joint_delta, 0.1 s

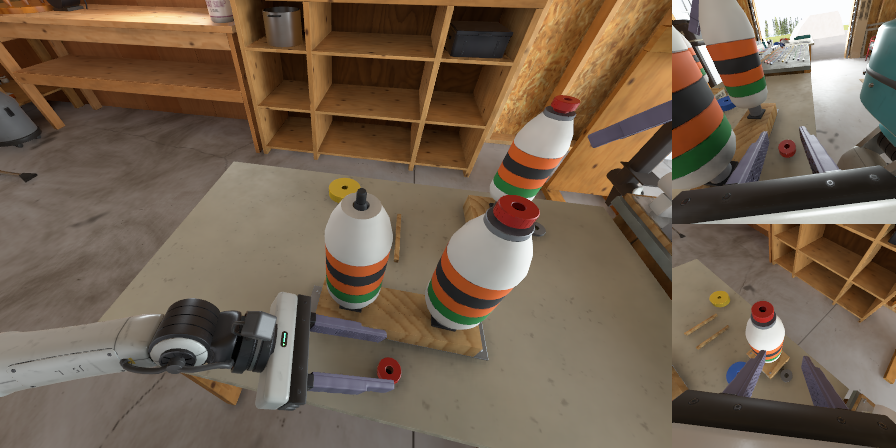R joints 128 73 -116 77 -68 70 -22, 572 -475 271, 54 25 -80, 41 -91 0, 66. L joints 44 49 -80 133 -113 28 -18, 272 -63 74, 2 -90 -43, -100 -2 0, 56. Torso joints 280. Base. Head 0 46. Camera 150 0 490, 69 0 -72, 0 -100 0

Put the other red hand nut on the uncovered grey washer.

R407511516439597460310500 L500501500500501500499500 B500500500
